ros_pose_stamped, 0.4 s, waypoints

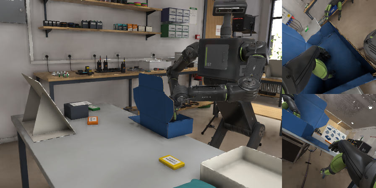R 343 -247 779, 69 13 -72, 73 -5 69, 80, tips 15 -1 124, 21 94 125, 4 94 125, -13 95 122, -28 96 107. L 506 44 798, 1 0 -100, 6 100 0, 50, tips 15 -14 124, 21 -79 125, 4 -79 125, -13 -79 122, -28 -82 109. Base. Camera 1286 894 1202, -57 -80 -20, -81 58 1
right_pose: {position: {x: 0.3430, y: -0.2473, z: 0.7786}, orientation: {x: 0.654, y: 0.657, z: 0.310, w: 0.213}}
right_gripper: {position: 0.0796}
right_thumb: {thumb_x: 0.0153, thumb_y: -0.0005, thumb_z: 0.1244}
right_index: {index_x: 0.0206, index_y: 0.0940, index_z: 0.1251}
right_middle: {middle_x: 0.0042, middle_y: 0.0942, middle_z: 0.1254}
right_ring: {ring_x: -0.0127, ring_y: 0.0951, ring_z: 0.1220}
right_little: {little_x: -0.0278, little_y: 0.0961, little_z: 0.1066}
left_pose: {position: {x: 0.5061, y: 0.0441, z: 0.7977}, orientation: {x: 0.032, y: 0.999, z: 0.002, w: 0.006}}
left_gripper: {position: 0.0498}
left_thumb: {thumb_x: 0.0149, thumb_y: -0.0141, thumb_z: 0.1239}
left_index: {index_x: 0.0207, index_y: -0.0787, index_z: 0.1254}
left_middle: {middle_x: 0.0040, middle_y: -0.0791, middle_z: 0.1255}
left_ring: {ring_x: -0.0125, ring_y: -0.0794, ring_z: 0.1216}
left_little: {little_x: -0.0276, little_y: -0.0819, little_z: 0.1093}
base: {forward: 0.0000, left: 0.0000, turn_left: 0.000}

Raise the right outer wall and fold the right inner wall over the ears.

right_pose: {position: {x: 0.3442, y: -0.2457, z: 0.7746}, orientation: {x: 0.651, y: 0.657, z: 0.312, w: 0.216}}
right_gripper: {position: 0.0799}
right_thumb: {thumb_x: 0.0153, thumb_y: -0.0007, thumb_z: 0.1244}
right_index: {index_x: 0.0206, index_y: 0.0941, index_z: 0.1251}
right_middle: {middle_x: 0.0041, middle_y: 0.0941, middle_z: 0.1254}
right_ring: {ring_x: -0.0127, ring_y: 0.0950, ring_z: 0.1220}
right_little: {little_x: -0.0278, little_y: 0.0962, little_z: 0.1068}
left_pose: {position: {x: 0.5024, y: 0.0492, z: 0.7857}, orientation: {x: 0.035, y: 0.999, z: 0.019, w: -0.002}}
left_gripper: {position: 0.0491}
left_thumb: {thumb_x: 0.0150, thumb_y: -0.0136, thumb_z: 0.1244}
left_index: {index_x: 0.0224, index_y: -0.0815, index_z: 0.1263}
left_middle: {middle_x: 0.0041, middle_y: -0.0764, middle_z: 0.1254}
left_ring: {ring_x: -0.0125, ring_y: -0.0791, ring_z: 0.1212}
left_little: {little_x: -0.0281, little_y: -0.0813, little_z: 0.1089}
base: {forward: -0.0002, left: 0.0007, turn_left: 0.000}
